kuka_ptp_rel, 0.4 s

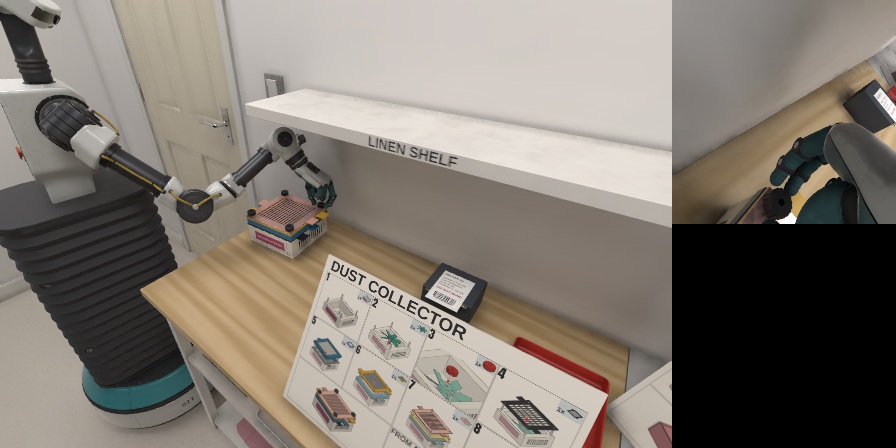R joints 37 28 84 -4 -94 48, 541 -506 116, -1 0 -100, 50 -86 0, 27, tips 14 26 124, 24 69 125, 6 69 125, -9 40 61, -22 40 55. Torso joints 291. Base. Camera -52 -1222 647, 56 61 -55, 73 -68 -1

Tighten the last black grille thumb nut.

PTP_REL {A1 -7.71, A2 12.28, A3 7.43, A4 27.90, A5 11.40, A6 -22.39}
GRIP(30.1)
SET_index({index_x -0.1, index_y 1.6, index_z 0.2})
SET_middle({middle_x 0.0, middle_y 0.9, middle_z 0.0})
SET_ring({ring_x 0.0, ring_y 0.9, ring_z 2.5})
SET_little({little_x 0.9, little_y -1.0, little_z 2.9})
